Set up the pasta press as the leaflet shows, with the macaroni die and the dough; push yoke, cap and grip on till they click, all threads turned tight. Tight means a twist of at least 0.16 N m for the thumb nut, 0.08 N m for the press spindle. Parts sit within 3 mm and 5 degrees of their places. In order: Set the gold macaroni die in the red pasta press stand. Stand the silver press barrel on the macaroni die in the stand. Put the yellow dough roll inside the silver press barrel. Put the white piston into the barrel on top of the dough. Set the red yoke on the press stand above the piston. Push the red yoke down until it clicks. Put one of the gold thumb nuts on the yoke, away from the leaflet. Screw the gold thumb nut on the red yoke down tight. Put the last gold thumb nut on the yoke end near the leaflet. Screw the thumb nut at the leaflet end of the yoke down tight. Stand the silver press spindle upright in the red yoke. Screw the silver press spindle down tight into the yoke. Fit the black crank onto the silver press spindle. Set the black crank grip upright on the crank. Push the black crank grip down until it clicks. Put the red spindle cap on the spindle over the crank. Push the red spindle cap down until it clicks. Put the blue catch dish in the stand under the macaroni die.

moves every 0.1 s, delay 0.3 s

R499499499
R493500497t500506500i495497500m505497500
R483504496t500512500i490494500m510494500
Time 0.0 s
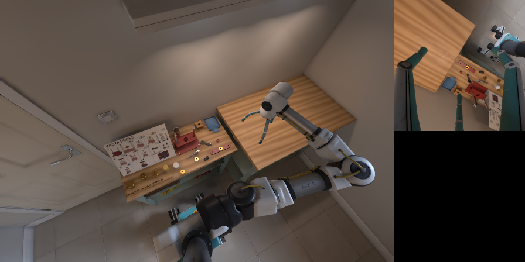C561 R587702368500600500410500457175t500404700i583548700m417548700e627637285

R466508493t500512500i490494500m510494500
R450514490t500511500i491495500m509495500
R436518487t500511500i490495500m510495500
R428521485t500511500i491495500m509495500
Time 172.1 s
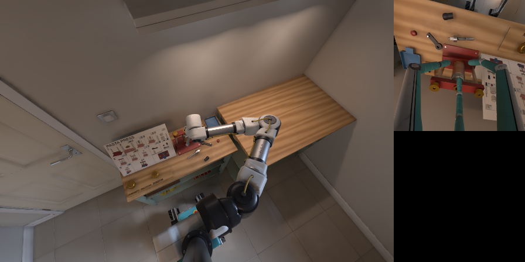C561 R490749372490598518405495469054t500467699i529517699m471517700e587666345

R514546492514433488500e514508488
R508550495515433486500
R504551496516433485500
R501553496516434485500
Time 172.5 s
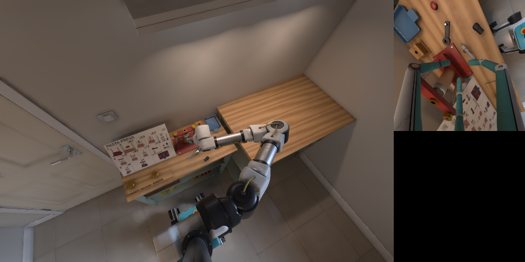C561 R497763369486596523452514413054t500467699i529517699m471517700e594668339

R501548497515440486500
R501541497513449487500
R500530497510462490500
R499519498507476494500
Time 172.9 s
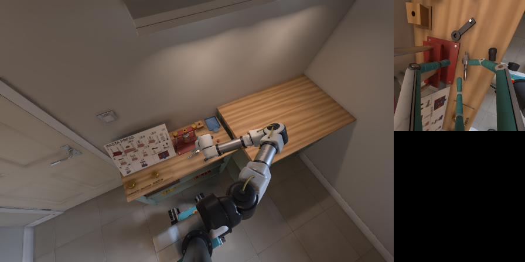C561 R498780369483595528525531408054t500467699i529517699m471517700e593673340

R500509499504487497500
hold
hold
hold
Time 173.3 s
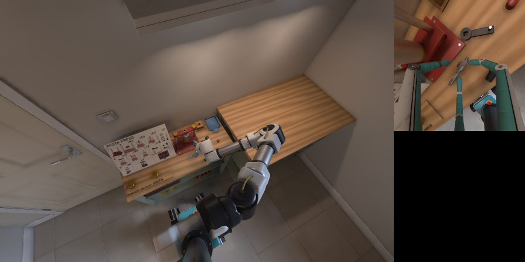C561 R498788368482593531557536426054t500467699i529517699m471517700e591676340

hold
R499507498500502500500
R498515497500503500500
R498522497
R498524498t500502500i498499500m503498500e491510503
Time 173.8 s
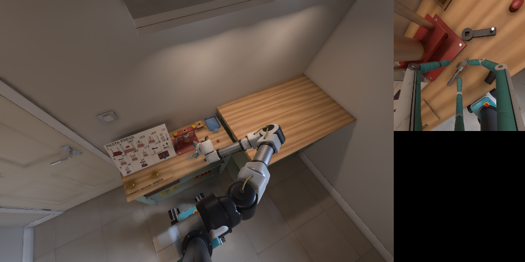C561 R498788369481593531558536427054t500467699i529517699m471517700e591676340

R500519498t500508500i493496500m507495500
R499512499t500512500i490494500m510494500
Rt500512500i490494500m511494500
R500502499t500511500i490494500m511494500
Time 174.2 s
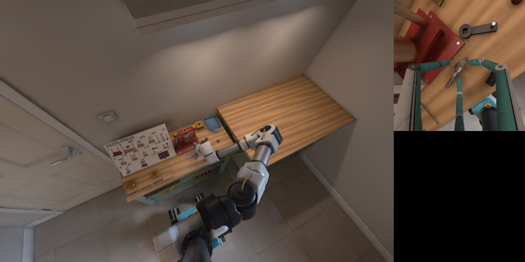C561 R498795368482593531556535425052t500468699i528516699m472516700e588680341

Rt500501499i498499499m503498499
Rt500509496i491493495m509494495
R500500499t500517493i483488491m516488491
Rt500520493i481486492m519487491
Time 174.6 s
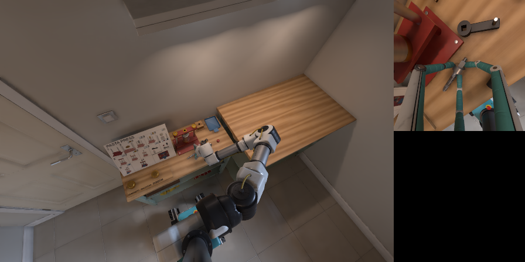C561 R498797368482593531556536425027t500479700i516511700m485510700e587680341

Rt500521493i483486493m518485492
Rm517484492
R499493499i485485493
R499484499501499500500t500520494m516483492
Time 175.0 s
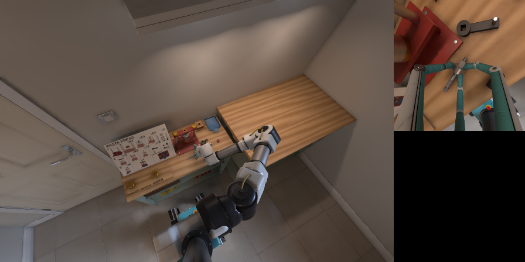C561 R498798368482593531556536425022t500480698i512509697m488510697e587680341

R497469502504493501500
R494455505510484503500
R491443509517474505500i486484494m516482492
R489436512523466506500
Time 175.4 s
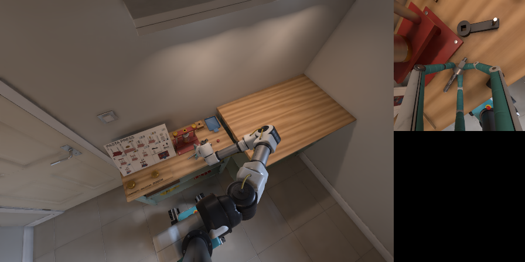C561 R498795368482593531557536426022t500480698i512509697m488510698e588679341

R487432514528462505500
R486431514531461504500i486484493m514482492
R485431515534463503500
R485432516537464503500
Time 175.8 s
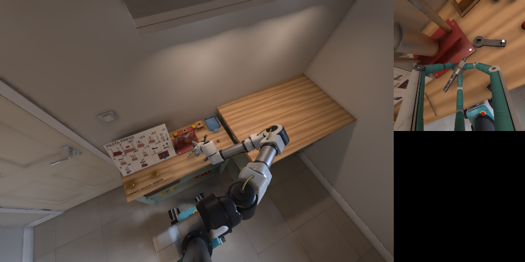C561 R494777372467585541572551453022t500479699i512508697m488509698e599672335

R484433516540467502500t500521493i487484494m514481492
R484434516542469501500
R484434515543472499500
R484435516545475499500i489484494m513482493
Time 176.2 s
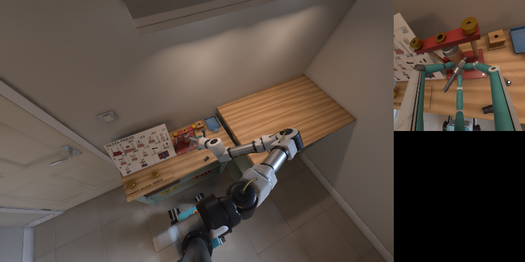C561 R488754379445566552579561507021t500479699i512508697m487508698e608667326

R484438515546478498500
R484445515547481498500
R486460512543485498500e495497507
R489481508537489499500i491484494m513482492e490502512
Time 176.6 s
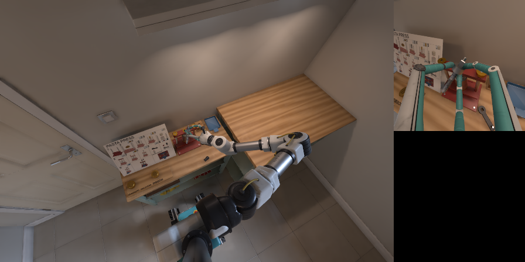C561 R482731386428539558570544557022t500478699i512508698m487508698e611665322

R492496503528493500500e490505512
R496504499517495500500
R498504497509497500500i492484495m512482493
hold
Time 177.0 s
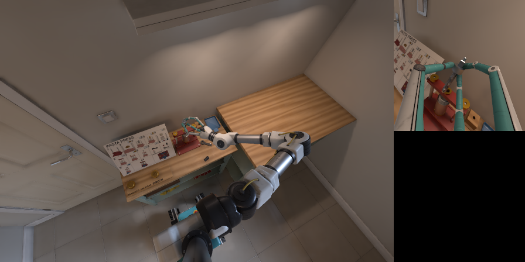C561 R478718390420514558560510580022t500478699i512507698m487507698e609665325

hold
hold
hold
Rt500523492i493484495m511482493
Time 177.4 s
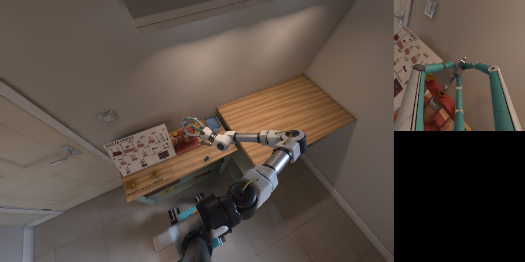C561 R477720390418507557557501582022t500478699i512507697m487507698e608666326

hold
R498497498
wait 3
R499501497503501501500
R499504496506501503500
R500509496
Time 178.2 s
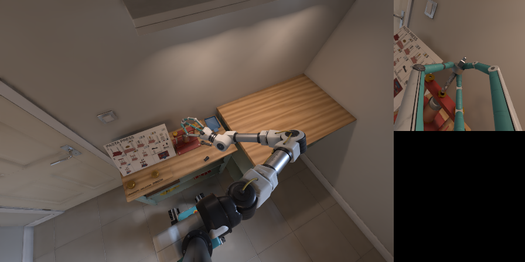C561 R477719390418507557557501582022t500478699i512507697m486507698e608666326

R499510497504500502500i494483495
R500511498
R499510498
R499507498
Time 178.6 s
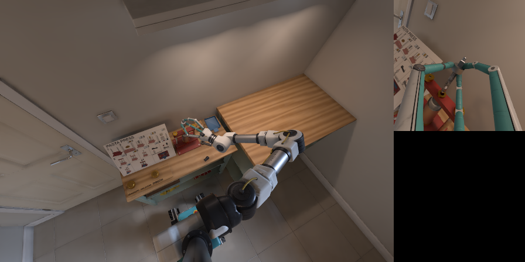C561 R477721390418503557557498582022t500477699i512507697m486507698e606669328

hold
hold
hold
hold
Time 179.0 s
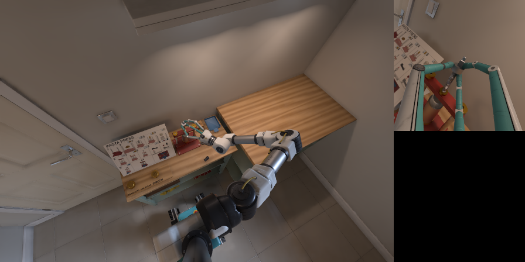C561 R477724390418501557557497582022t500477699i512506697m487506698e605670329

Rt500512496i497492498m505491497
Rt500501500i500500501m500500501
Rt500499500i501500500m499500500
Rt500499500i502501500m499501500
Rt500498500i503500499m499500499
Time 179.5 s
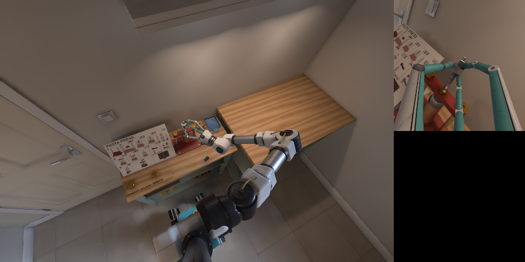C561 R477725390418501557557497582023t500476699i513506698m487507698e605670329

R499498497t500497500i504500500m499500499
R499498497t500491500i513505501m489505500
Ri516507501m487507500
Rt500496501i516508502m488507501
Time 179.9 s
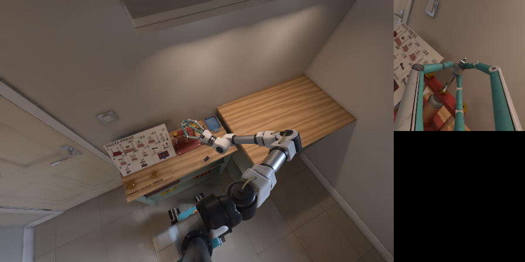C561 R477725390418501558557497582028t500474699i514509698m484509699e605670329

Rt500501501i505503501m496503501
R503496496499500500500i499500501m500500501
R509492492497500500500m502499500
R511487491490501499500t500501500i499500500m501500500
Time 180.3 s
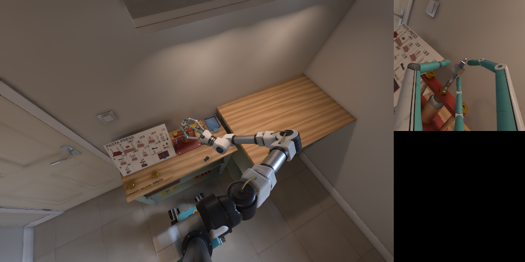C561 R477724390418501557557497582056t500467699i531517699m470517699e605670329

R510485492478502499500i498499500m502500500
R505485495469504499500
R501488497465505499500
R498489498465506499500
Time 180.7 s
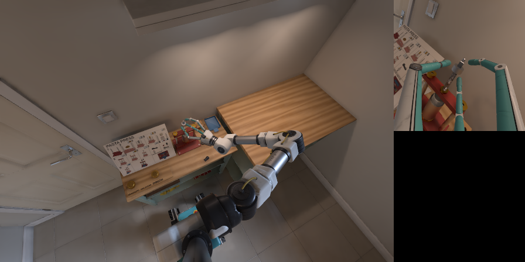C561 R479723388419506558558502581052t500468700i529516700m472516699e609667325

R496490497468507499500
R495490497472507499500
R495492498475508499500
R496493500476508498500
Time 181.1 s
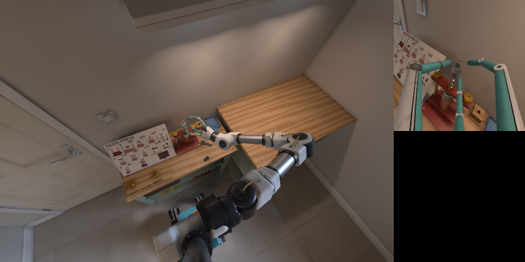C561 R481721388422528556563531571050t500469700i527515700m473516699e613662320

R497495500476509497500e497487506
R497496500475511496500e494485510
R497497499474512496500e491484513
R495497499472514494500
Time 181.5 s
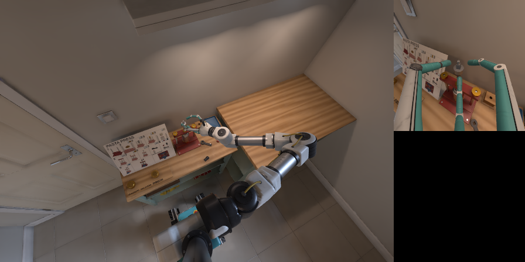C561 R480719388427544552568549554050t500469700i527515700m473516699e613660321

R494497500469516491500
R492497500468518489500
R491497500469519486500e463463535
R491498500470520484500
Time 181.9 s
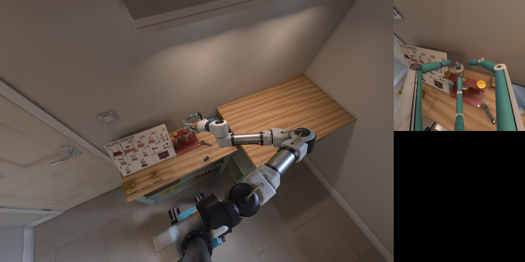C561 R479720389436561546576558529050t500469700i527515700m473516699e608655327

R491497501472521483500
R491497501473522482500
R490497502475522481500
R490498502477523480500
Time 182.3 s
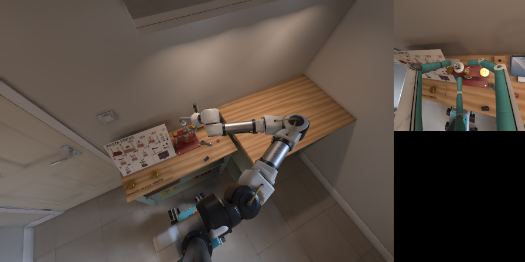C561 R478720389454583532586550492050t500469700i527515700m473516699e594642339

R489498502479523480500
R489500502482522481500
R490501501485519483500t500501500i499500500m500499500e441485517
R493504500489514487500t500507500i494497500m505497500
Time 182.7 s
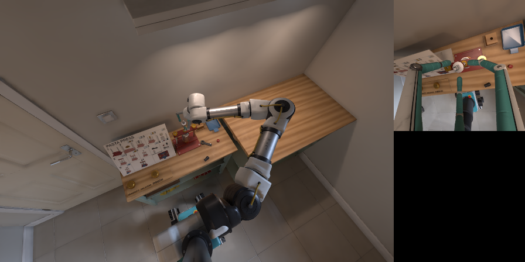C561 R477721390479597515588526459050t500469700i527515700m473516699e574631349

R496505499494508492500t500512500i489494500m510494500
R499506498t500513500i489494500m510494500
Rt500506500i495497500m510494500
Rt500500499i500500499m504497500
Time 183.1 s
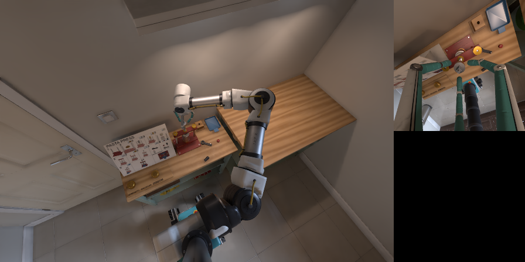C561 R476722390498600501580502440042t500473700i524514700m476514699e559627354

Rt500506498i493496498m504498499
Rt500514496i484491495m511494496
Rt500520494i478487492m518490492
R500499499500499500500t500521493i476485490m522487490
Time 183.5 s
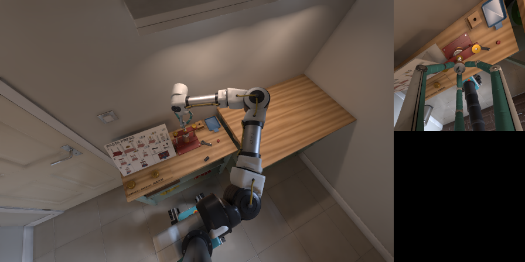C561 R476723390500600500579500439030t500478700i520511700m484509700e558628354

R500497498500496500500
R500494498500492500500m521487491
R500492498500490500500t500517495i480487493m517489493
R500491498t500519494i478485491m520488492
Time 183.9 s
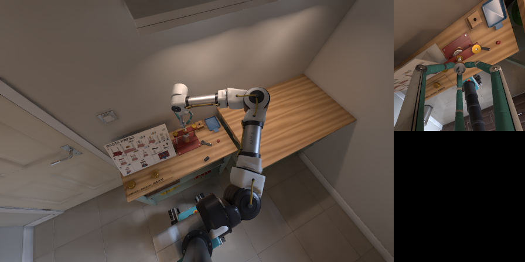C561 R476724390500600500580500440026t500480699i518511700m485509699e558628354

R500491498500506500500t500520494i477485491m521487491
R499491498500520500500e498495499
R499494498500529500500i477484490e498495499
R499498499500531499500t500517494i481486492m518489492e497496499
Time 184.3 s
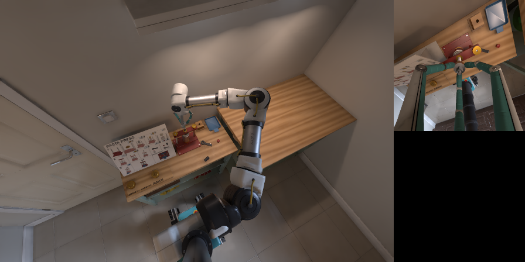C561 R477723389500600500583500445026t500480699i517511700m484509699e559628353

R499499499500523499500t500514496i484488494m515491494
R499499498t500516495i482486493m517489493
R500501498t500518495i479485492m519488492
R500504498t500520493i477484490m521486490
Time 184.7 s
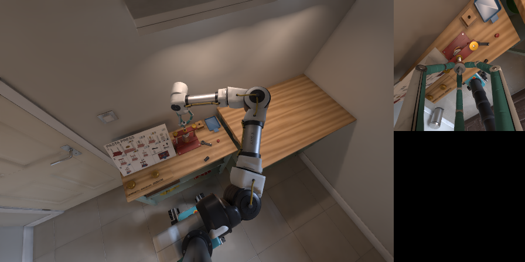C561 R476721389500600499563499422026t500481699i518511700m484509699e558626353

R500506498
R499506498
Rt500520494i477483490
R500501498
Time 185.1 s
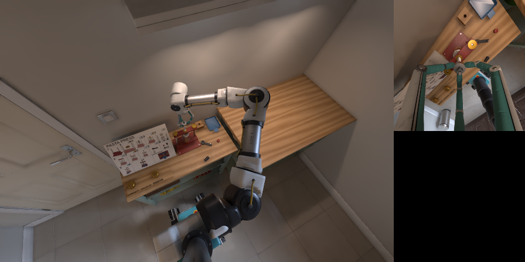C561 R477723389501600499559499419026t500481699i518511700m485509699e557626354

hold
hold
R500500498500524500500e501497499
R500499498500548500500
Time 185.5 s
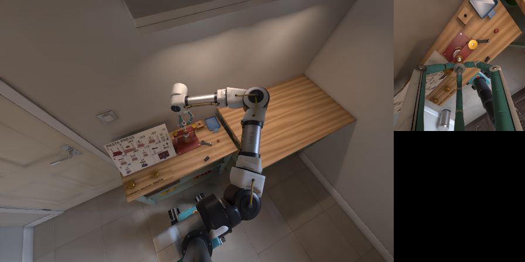C561 R476723390501600500559499419026t500480699i518510700m485509699e557627354

R500499498500567500500e498492498
R500499498500574500500
R501499498500576500500e497489497
R501499498500577500500
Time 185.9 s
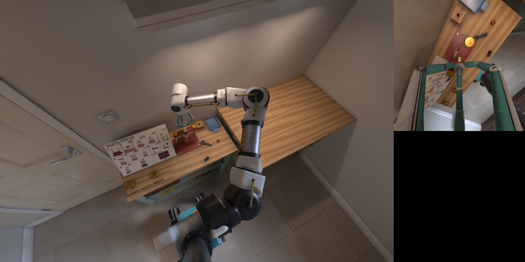C561 R476724390500600500523500403026t500480699i518510700m485509699e557625354

R501499497500578500500e500497499
R500499497500578500500i479484491
R501499497500578500500
R500499496500578500500e502503501
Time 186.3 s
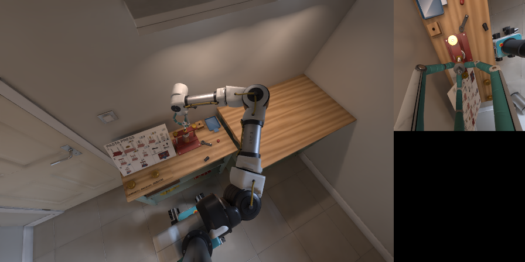C561 R477724390500600500442500418026t500480699i517510700m484509699e556622352

R500499496500578500500e503507502
R500499496500578500500e502504501
R500499496500577500500e500498499
R499499496500577500500e502502500
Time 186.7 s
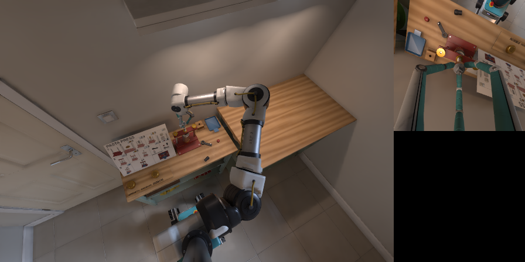C561 R477724390500600500400500492026t500480699i517510700m484509699e556623352

R499499496500577500500
R499499496500578500500
R499499496500578500500t500519494i479482491m522486490
R498499496500578500500e502504501
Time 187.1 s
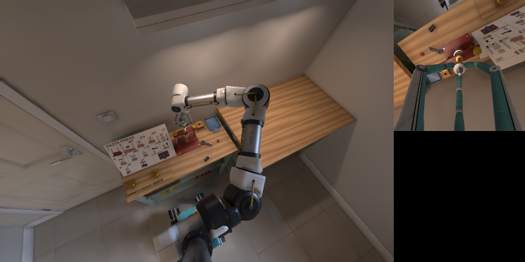C561 R477724390500600500429500570026t500481699i517511700m484509699e556622352

R498499497500578500500e501503501
R498499497500577500500
R498499497501577500500e501504501
R498499497501577500500
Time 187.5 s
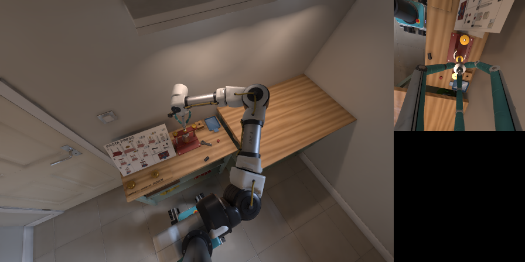C561 R476724389500600500507500600026t500481699i517511700m484510699e555623352

R498499497501578500500
R498500498500574500500t500514495i484486493m516488493
R498500498500556500500t500505499i494495498m505496498e497495499
R499499498500530500500t500499500i500501500m499500500
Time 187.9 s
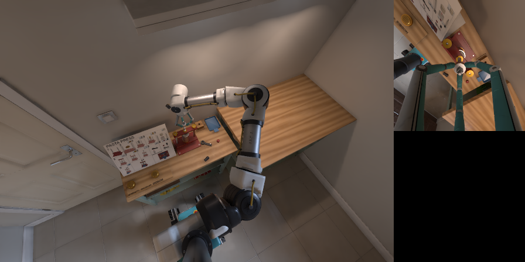C561 R476725389500600500586499551026t500481699i518510700m485510699e555622353

R499499499500492500500t500499500i500501500m499501500
R499499499500459500500t500498500i501501500m498501500
R500499499500436500500t500498500i501500500m498501500e507513503
R500499498500426500500t500494500i504501500m495502500
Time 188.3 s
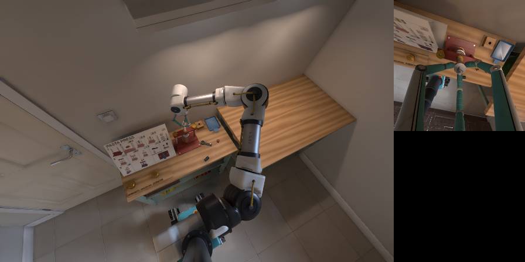C561 R476725389501600500598499521030t500479699i520513700m483511699e554621353

R500499498500423500500m495502500e507511502
R500498499500422500500i502501499
R500499499500421500500e506511502
R500499499500421500500
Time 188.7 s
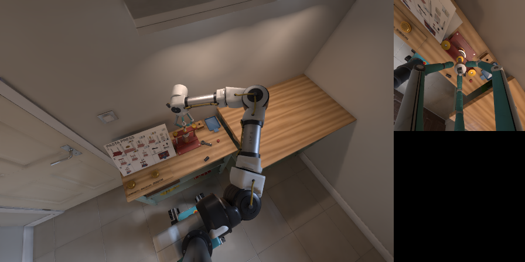C561 R476725389500600500557500582039t500474699i523514700m478513699e557625353

R499499498500421500500e504510502
R499499498500421500500
R499498498500421500500e504511502
R500498499500421500500e503510502
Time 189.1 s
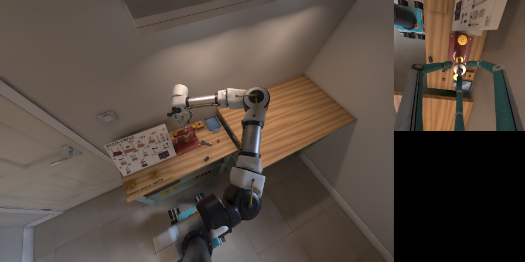C561 R476725390500600500473500596041t500473699i523514699m477514699e558628354

R500499499500421500500
R500499499500421500500e503508501
R499499498500421500500
R499499498500420500500e503508501
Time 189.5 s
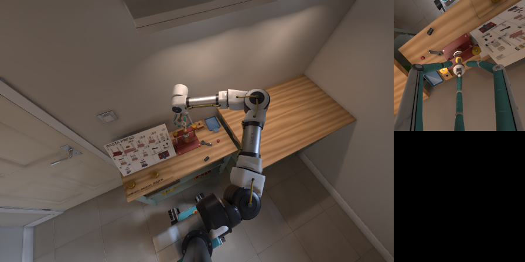C561 R476725390499600500409500541041t500473699i523514699m477514699e559631355

R499499498500420500500
R500498499500421500500e502507501
R499498499500421500500
R500499499500421500500e501506501
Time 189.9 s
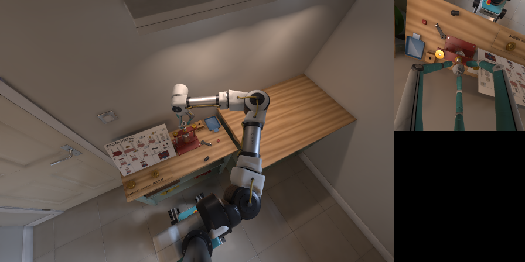C561 R476725389500600499411499455041t500473699i523514699m477514699e560633355

R499499498501421500500
R500499498501421500500
R500499498500421500500e502507501
R499499498500421500500
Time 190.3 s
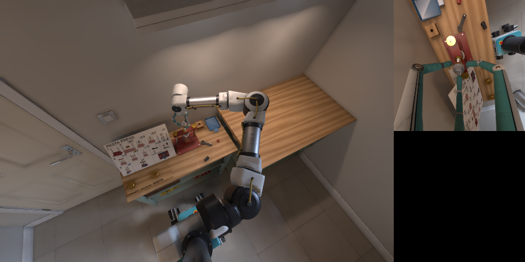C561 R476725390500600499477499403041t500473699i523514699m477514699e560635355

R499498499500421500500e502503500
R499499498500425500500t500503500i498499500m502499500
R500498498500443500500t500508500i493496500m507496500
R500499498500465500500t500512500i490494500m510494500
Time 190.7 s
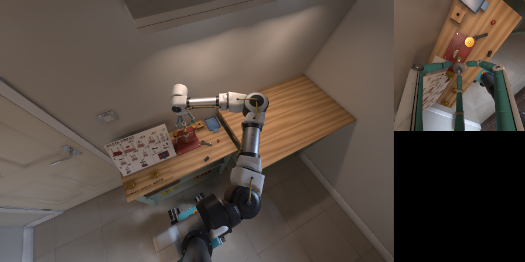C561 R476725389501600499561499421041t500473699i523514699m477514699e560638356

Rt500501500i499499500m502499500
Rt500506497i492494496m506496497
Rt500512495i485489493m514492494
hold
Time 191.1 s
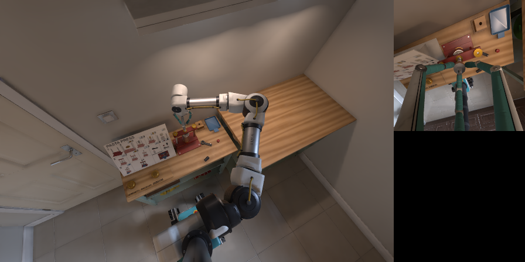C561 R476725389501600500591499460029t500479700i518512700m483510700e560639356

R499498498t500511497i488491496m511494496
hold
R499498498500513500500
R499498498500536500500e501497499
R499499498500558500500
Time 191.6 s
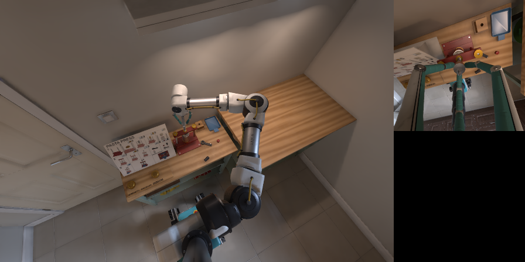C561 R476725389501600500592499461027t500480699i517511699m484509698e560639356

R499499499500571500500e500495499
R500499499500576500500
R500499498500578500500t500512496i486490495m510492496e500494499
R500499498500579500500t500514496i484489494m513491495
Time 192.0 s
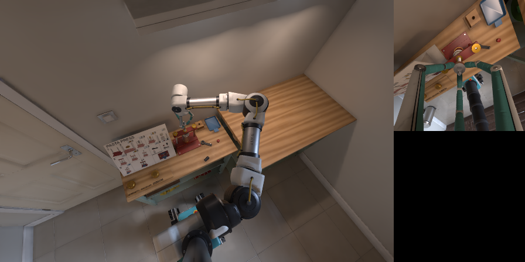C561 R476725389500600499561499421027t500480699i518511699m485510698e560637356

R500499498500579499500t500516495i482488493m515490494
R500499498500579499500t500517494i481488492m517489493e500495499
R500499498500579499500
R500498497500580500500i482487493e499493499
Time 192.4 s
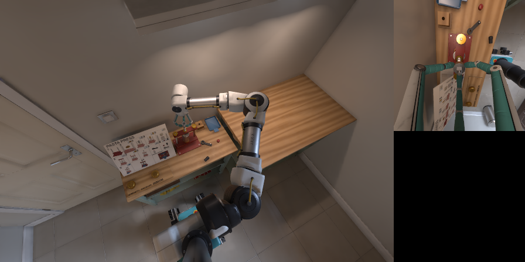C561 R476725389500600499479499402027t500479699i517510699m484509698e560636355

R500498497500580500500
R500498497500579500500e501493498
R500498497500579500500
R500498496500579500500e498493499
